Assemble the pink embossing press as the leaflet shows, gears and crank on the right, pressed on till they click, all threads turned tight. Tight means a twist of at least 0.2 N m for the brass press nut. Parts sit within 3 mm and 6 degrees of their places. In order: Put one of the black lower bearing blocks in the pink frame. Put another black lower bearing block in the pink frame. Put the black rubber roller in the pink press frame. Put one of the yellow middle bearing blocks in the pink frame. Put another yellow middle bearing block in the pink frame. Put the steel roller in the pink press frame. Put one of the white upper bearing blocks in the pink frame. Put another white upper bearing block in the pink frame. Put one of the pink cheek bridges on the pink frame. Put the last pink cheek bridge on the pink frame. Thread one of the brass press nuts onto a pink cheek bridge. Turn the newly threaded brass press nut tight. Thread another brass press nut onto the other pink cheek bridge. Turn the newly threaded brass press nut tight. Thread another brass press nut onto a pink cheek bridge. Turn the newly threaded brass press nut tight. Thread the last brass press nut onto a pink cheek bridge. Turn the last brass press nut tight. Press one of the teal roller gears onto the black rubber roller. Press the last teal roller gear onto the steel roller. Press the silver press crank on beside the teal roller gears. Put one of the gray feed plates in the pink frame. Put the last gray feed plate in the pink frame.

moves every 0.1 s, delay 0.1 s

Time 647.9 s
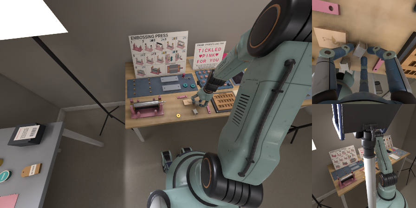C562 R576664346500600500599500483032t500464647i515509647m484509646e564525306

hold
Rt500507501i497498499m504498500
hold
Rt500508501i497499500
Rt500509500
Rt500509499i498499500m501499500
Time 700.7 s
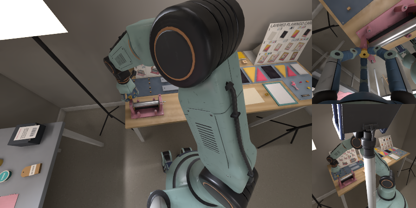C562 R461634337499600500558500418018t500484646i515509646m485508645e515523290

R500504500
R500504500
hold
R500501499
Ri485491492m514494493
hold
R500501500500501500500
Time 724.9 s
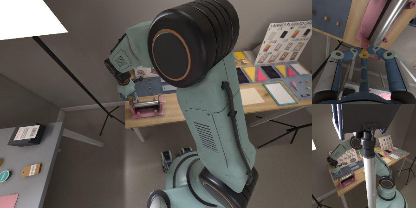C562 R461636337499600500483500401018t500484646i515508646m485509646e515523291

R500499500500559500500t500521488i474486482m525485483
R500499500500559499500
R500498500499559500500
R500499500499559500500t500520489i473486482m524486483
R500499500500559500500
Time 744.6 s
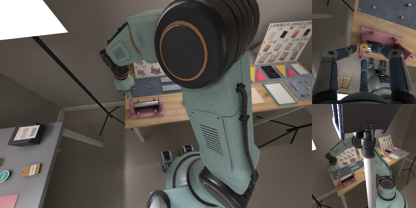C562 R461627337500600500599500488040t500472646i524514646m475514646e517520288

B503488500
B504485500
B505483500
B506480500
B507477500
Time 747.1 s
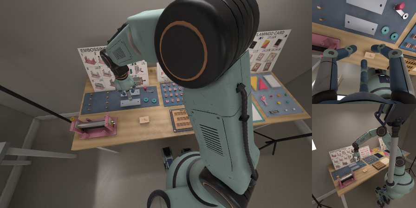C562 R461627337500600500599500488040t500472646i524514646m475514646e518520289

B508473501
B507476500
B506478500
B505480500
B505483500
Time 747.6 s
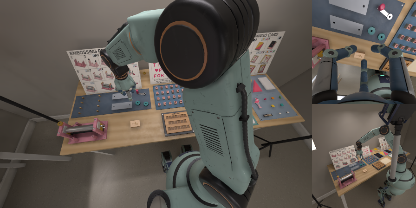C562 R461627337500600500599500488040t500472646i524514646m475514646e518520288

B504487500
B503490500
B502493500
hold
hold
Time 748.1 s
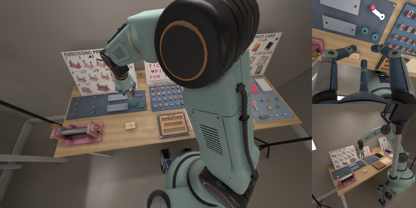C562 R461627337500600500599500488040t500472646i524514646m475514646e517520288

hold
hold
hold
R510502505500494500500
R520504511500487500500
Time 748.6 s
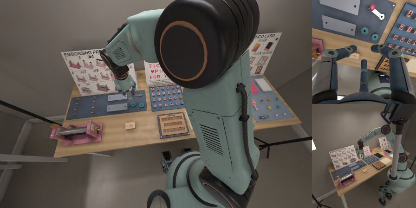C562 R462627337500600500599500489040t500472646i524514646m475514646e518520288

R532507518500480500500
R541508523500474500500
R545509525500472500500
R545510526500471500500
R546510526500470500500
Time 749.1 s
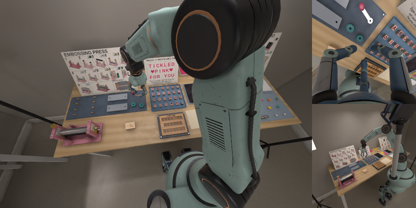C562 R481631349500600500595501532040t500472646i524514646m475514646e526520293

R547510526500470500500
R546510526500471500500
R545510526501470500500
R546510526501470500500
R546510526500470500500
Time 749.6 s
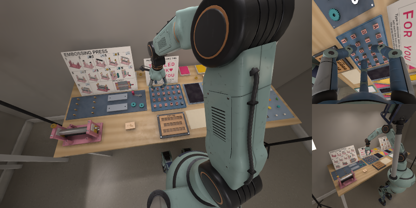C562 R506637364499600500563501578040t500472646i524514646m475514646e535523301

R546510526500470500500
R546510526501470499500
R545509526501471499500
R546510526501470500500
R545510526501470500500
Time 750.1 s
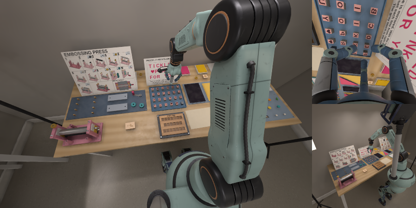C562 R531642378500600499512501599040t500472646i524514646m475514646e544530310

R546510526500470500500
R546510526500470500500
R546511526501471500500
R546510526501471499500
R546510526501470499500
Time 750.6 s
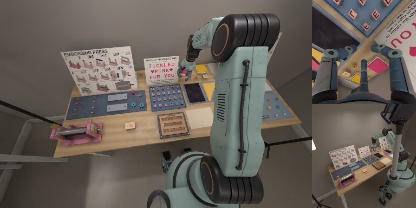C562 R556647393499600499458500591040t500472646i524514646m475514646e556541320

R546510526501470500500
R545511525501471500500
R542514524501473500500
R536516521501477500500
R523519514501485499500
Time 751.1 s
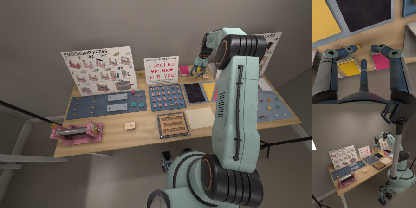C562 R580654407499600500418500557040t500472646i524514646m475514646e568560329

R509519506501493499500
R502512501
hold
R500500500
hold
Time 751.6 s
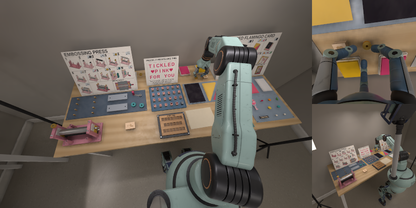C562 R584660409500600500412500548040t500472646i524514646m475514646e569565330

R499501499
R496505496
R494509493
R495511494
R498511497
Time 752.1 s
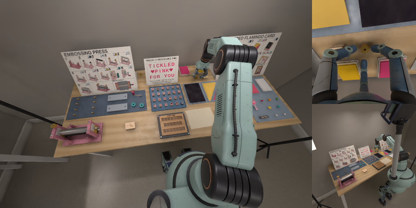C562 R583663407500600500412500548040t500472646i524514646m475514646e568563330

R499509499
R500506499
R500503500
hold
hold
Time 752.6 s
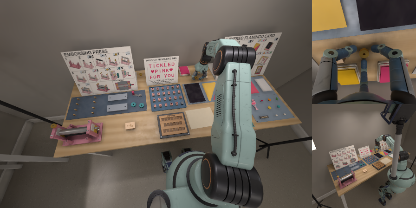C562 R582666407500600500412500548040t500472646i524514646m475514646e568565331

hold
Rt500511500i490494500m509495500
Rm509495500
Rt500511500i490494500m509495500
Rt500504501i495497500m503498501
Rt500500499i498499499m499500500
Rt500505497i492496496m506497497
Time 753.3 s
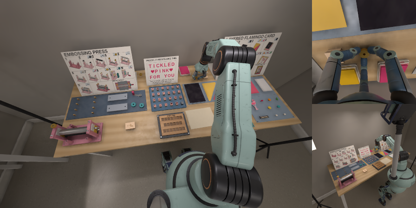C562 R582666407500600500412500548022t500482647i516509648m483510647e568565331

Rt500510495i486492492m513493493
Rt500509496i488493493m512494494
hold
hold
R499490499i488492493
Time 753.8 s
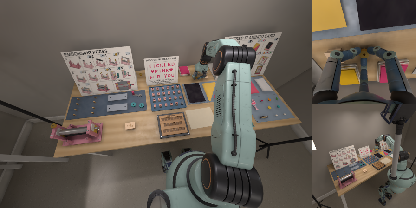C562 R582666407500600500412500548019t500483646i515509646m484509646e568565331

R497479498499498500500t500509496
R490471494499495500500i487492493m511494494
R481470489500491500500m512494494
R470476483500485500500t500510495i486491492
R461484477500480500500t500511495i485491491m513493493
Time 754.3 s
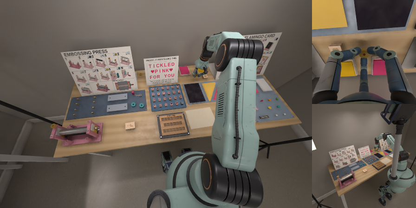C562 R576654403500600501408500539019t500483646i515508646m484509645e563551326

R456490474500477500500i484490491m514493493
R455491473499476500500
R454492472499476501500
R454492473499477501500
R453492472499477500500
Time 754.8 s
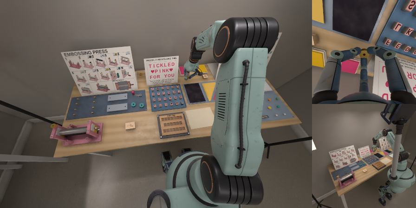C562 R553649388500600500400500496019t500483646i515508646m484509645e551536316

R454492473499477500500
R454492473499476501500
R454493473499476501500
R454493473500477501500
R454492472500477501500
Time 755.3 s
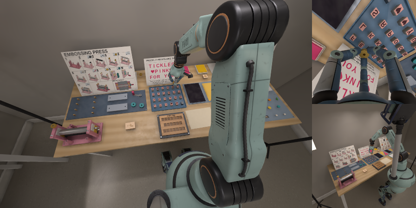C562 R527645373500600500412500453019t500483646i515508646m484509645e540527307

R454492472499476500500
R455493473499476500500
R454493473500477501500
R453492472499476501500
R454492473499476501500
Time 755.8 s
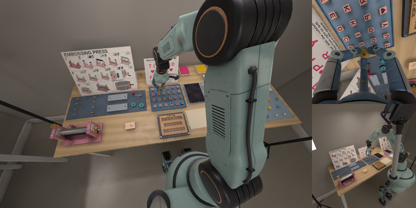C562 R502641358500600500441500420019t500483646i515508646m484509645e531522298

R455493473500477501500
R454493473500477500500
R453492472499476500500
R453492473499476501500
R455493473499477501500
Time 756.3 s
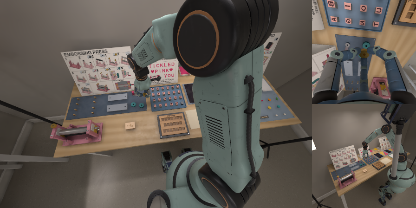C562 R477636342500600500482500402019t500483646i515508646m484509645e521520291

R455493473500477501500
R453493472500476501500
R453493473499476501500
R454493473499477501500
R454493473500477501500
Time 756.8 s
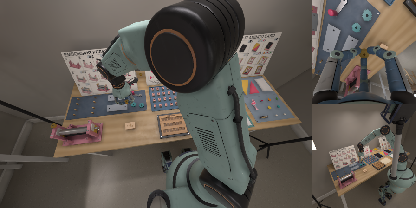C562 R452632327500600500526500404019t500483646i515508646m484509645e510522285

R455493473500477501500m514494493
R454493472500476500500
R454493473500476500500
R454493473499477501500
R454494473499477501500
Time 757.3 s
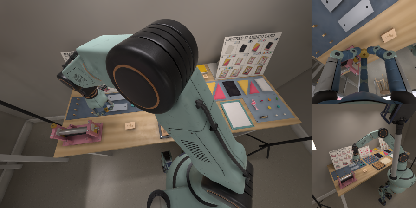C562 R427628311500600500565500424019t500483646i515508646m484509645e497529280

R459498476500479501500
R466502480500483501500
R479507488500490501500
R491511494500495501500
R498510499
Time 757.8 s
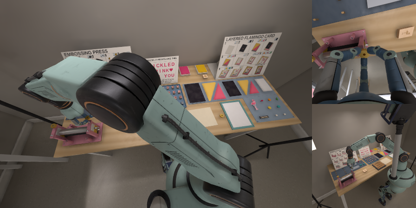C562 R410629301500600500585500447019t500483646i515508646m484509645e487536276

R500507500
R500504500
hold
hold
hold
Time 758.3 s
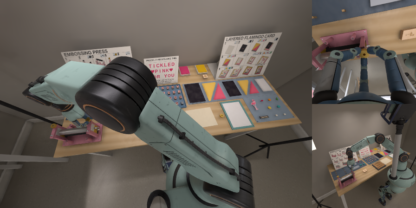C562 R410632301499600500585501448019t500483646i515508646m484509645e487537276

R498500498
R497500497499500499500
R497500496
R497500497
hold
hold
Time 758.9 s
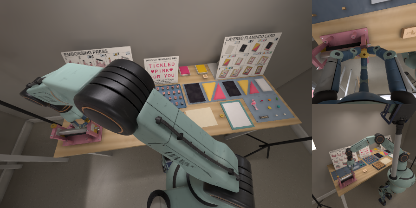C562 R409632299500600499585499448019t500483646i515508646m484509645e486538276

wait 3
R499500500
R499501500
R500502500
hold
R500502500
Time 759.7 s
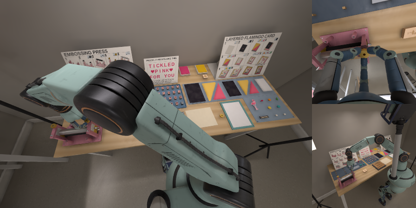C562 R409633299500600499585499448019t500483646i515508646m484509645e485539276

R500503500
R500503500
R500503500
R500504500
R500504500
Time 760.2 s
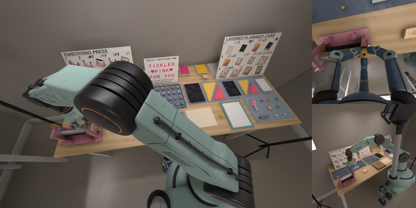C562 R408634299500600499585499448019t500483646i515508646m484509645e485539276

hold
R500501500
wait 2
R500501500500507500500
R500501500500518500500
R500501501500535500500
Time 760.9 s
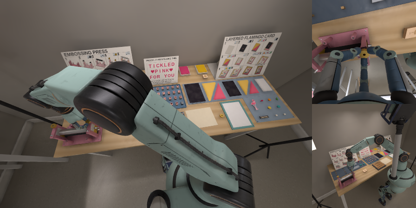C562 R408635299500600499581500442019t500484646i515508646m485510645e485539276

R500501501500550499500
R500501500500557499500
R500501500500559499500
R500501500500558499500t501511494m512491493
R500501501500558499500
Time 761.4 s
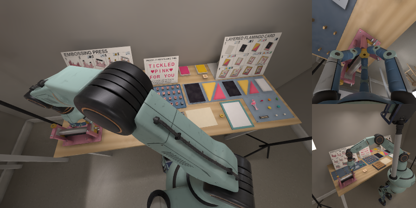C562 R408635299500600499499499400019t500484646i516507646m485510645e485539276

R500501501501558499500
R500501500501558499500
R500501500500558500500t501511495i482492490
R500501501500558500500
R500501501500559499500
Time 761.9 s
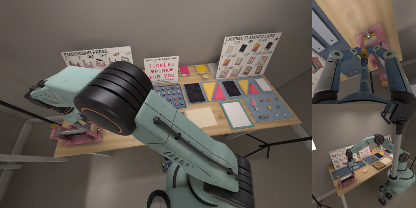C562 R409635299500600499411499455019t500484645i516508646m485510645e485539276

R500501501500559499500
R500501501501558499500t501511495m511491494
R500501501501559499500
R500501501500559499500
R500501501500558500500
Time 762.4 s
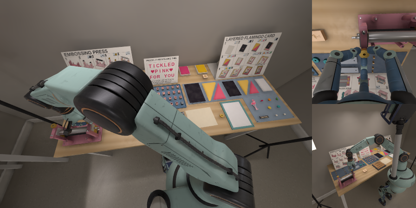C562 R409635299500600499419501559018t500483646i515508646m485508645e485539276

R500501501501558499500
R500501500501558499500
R500501501500559499500
R501501501500558500500
R500501501501558499500t501512494i483492491m512494494
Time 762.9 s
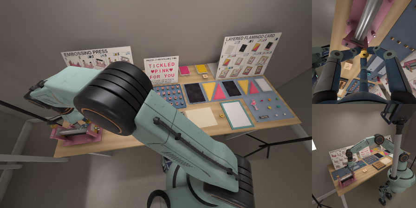C562 R409635299500600499516501599018t500483646i515508646m484508645e485539276

R500501500501558499500
R500501500500558499500
R500501501500558499500
R500501501500559499500
R500501500501555499500
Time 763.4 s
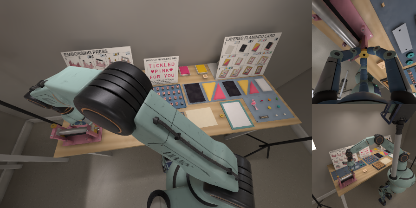C562 R408635299500600499595500532018t500483646i514508646m484508645e485540276

R500501500501534500500
R500501500500512500500
Rt501512495i484490491m514494493
hold
Rt501509496i488492494m510495495
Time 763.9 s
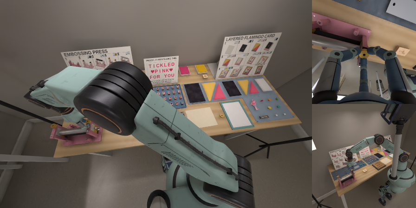C562 R408635299500600499600500490019t500484646i515508646m484508645e485539276

R501501500500499500500t500503498i496497498m503498498
R501501501500498500500t500499500i501501500m499500500
R501500501500495500500t500497500i502502500m497502500
R500499500500489500500t500497500i503502500
R500496500500472500500
R500492500500454501500m499501500
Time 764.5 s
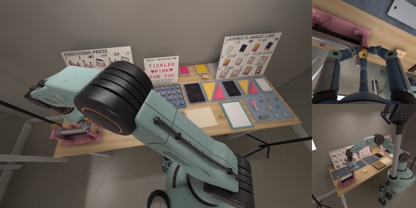C562 R409635299500600499599500512026t500479646i517510646m481510646e485539276

R500492500500446501500t500498500i502501500
R500495500500445500500m499501501
R499498500499445500500t500498501i502501501
R499500500499445501500
R500500500500445501500i501501500m500501500
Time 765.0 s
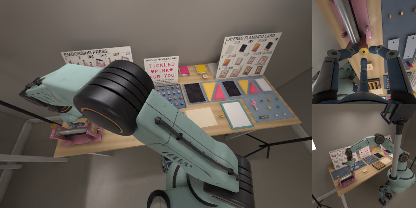C562 R409632299500600499541501591030t500477647i520511647m480511646e486538276

R501500500500445501500t500499500
R500500500499444500500
R500500500499445500500
R500500500500445501500
R500500500500446501500
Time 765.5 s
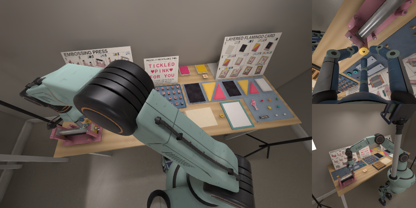C562 R409632299500600499442501582031t500476647i520512646m480512646e486538276

R500500500500445501500
R500500500500445500500
R500500500500445500500
R500500500499445500500
R500500500499445501500
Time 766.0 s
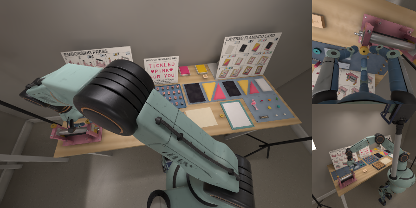C562 R409632299500600499400500502031t500476647i520512646m480512646e486538275

R500500500500446501500
R500500500500445501500
R500500500500445500500
R500500500500445500500
R500500500500445501500
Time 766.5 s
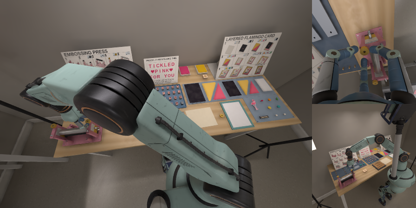C562 R409632299500600499455499411031t500476647i520512646m480512646e486538276

R500501500499444501500
R500502500500445500500
R500504500500445501500
R500505500500445501500
R500505500500444501500
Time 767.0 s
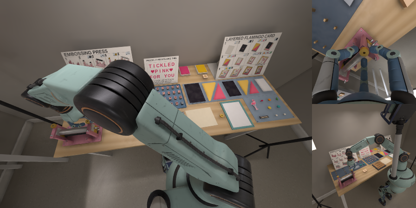C562 R409634299500600499555499416031t500476647i520512646m480512646e485539276

R500505500500449500500
R500503500500468500500
hold
hold
hold
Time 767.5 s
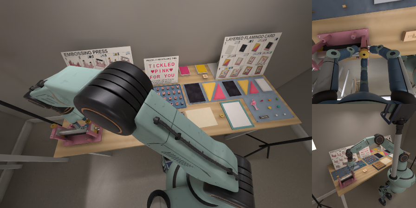C562 R409635299500600499588500452031t500476647i520512646m480512646e485539276

Rt500510500i492495500m508495500
Rt500505498i494496498m506496498
R500500500500501500500t500504500i497498500m503498500
R500500500500503500500t500501499i499499499m502499499
R500500500500507500500t500510496i488493494m512493494
R500500500500515500500t500518492i479488488m522487487
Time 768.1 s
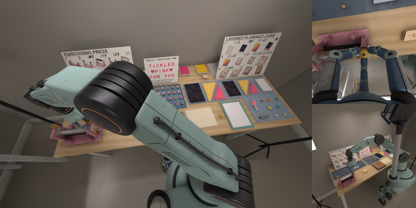C562 R409635299500600499586500449022t500482646i516509646m483510646e485539276

R500500500500533500500t500521489i474486483m526484482
R500499500500549499500m525484483
R500499500500557499500t500519490i475488484
R500499500500558499500i475489484
R500499500500560499500
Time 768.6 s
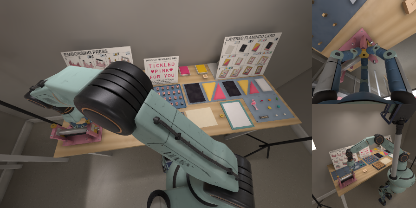C562 R409635299500600499526499403017t500485645i515506645m485510646e485539276

R499499500501559499500
R499499500501559499500
R499499500500558500500t500518490i474490484m524482483
R499499500500558500500
R499499501501558499500
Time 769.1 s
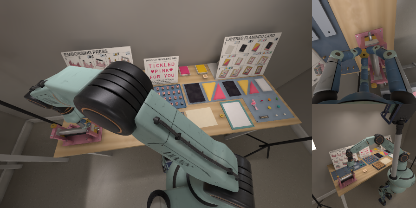C562 R409635299500600499425499433017t500485645i515506645m485510646e485539276

R499499501501559499500i473491484
R499499501500560500500
R499499502500560500500
R499499502500559499500
R499499502500559499500
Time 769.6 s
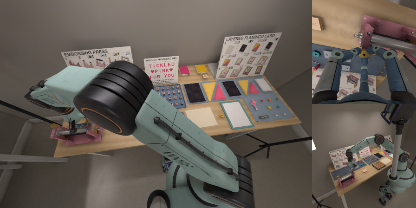C562 R409635299500600499407500537017t500484646i515507645m485509646e485539276

R500499502501560499500i473492484m524483483
R501499502501560499500
R501499502501559500500
R501499502500559500500
R501499502500559499500
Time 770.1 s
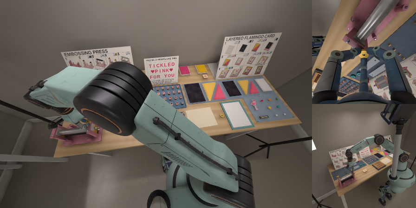C562 R409635299500600499492501600017t500484646i514507645m484508646e485539276

R501499501500558499500
R502499501501559499500
R502499501501559499500
R502499500500559499500i476491485m526485483
R502499500500560499500
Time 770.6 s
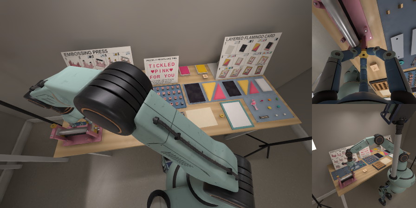C562 R408635299500600499585500553017t500484646i513508645m483508646e485539276

R501499499501555499500
R501499499501535499500
R501499499500513500500
Rm527486482
hold
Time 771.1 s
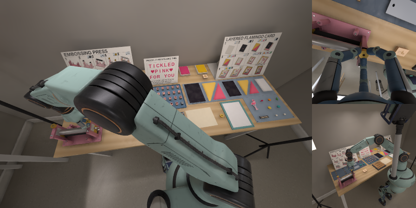C562 R409635299500600499600500491017t500484646i513508645m483508646e485539276

Rt500515493i482493490m521489488
Rt500505498i493497497m507496497
R501499499500498500500t500499500i501500500m499500500
R500498499500495500500t500497500i502502500m497501500
R500498499500488500500t500496500i503502500m496502500
R500496499500471500500
R500494500500454500500m498501500
